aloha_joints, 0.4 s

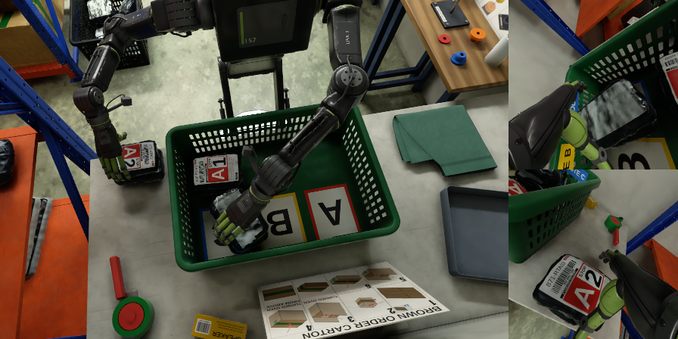R joints -45 44 50 112 76 -64 -15, 279 -503 104, -1 12 -99, 100 1 -1, 96, tips 15 -34 109, 21 127 110, 4 127 111, -13 128 107, -30 123 86. L joints 84 -7 -91 47 91 -50 -17, 576 -161 178, 6 6 -100, -38 92 3, 96, tips 15 35 108, 21 -128 109, 4 -129 110, -12 -129 106, -30 -124 85. Torso joints 456. Base. Camera 835 -171 1087, -40 7 -91, 18 98 -1
[1.468, -0.128, -1.592, 0.817, 1.594, -0.878, -0.297, 1.00, 0.015, 0.035, 0.108, 0.021, -0.128, 0.109, 0.004, -0.129, 0.110, -0.012, -0.129, 0.106, -0.030, -0.124, 0.085, -0.781, 0.771, 0.874, 1.963, 1.319, -1.110, -0.267, 1.00, 0.015, -0.034, 0.109, 0.021, 0.127, 0.110, 0.004, 0.127, 0.111, -0.013, 0.128, 0.107, -0.030, 0.123, 0.086, 0.456, 0.000, 0.000, 0.000]

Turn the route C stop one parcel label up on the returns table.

[1.404, -0.137, -1.615, 0.803, 1.555, -0.819, -0.301, 1.00, 0.015, 0.035, 0.108, 0.021, -0.128, 0.109, 0.004, -0.129, 0.109, -0.012, -0.129, 0.106, -0.030, -0.124, 0.085, -0.805, 0.816, 1.004, 2.023, 1.374, -1.215, -0.196, 1.00, 0.015, -0.034, 0.109, 0.021, 0.127, 0.110, 0.004, 0.128, 0.111, -0.013, 0.128, 0.107, -0.030, 0.123, 0.085, 0.456, 0.000, 0.000, 0.000]
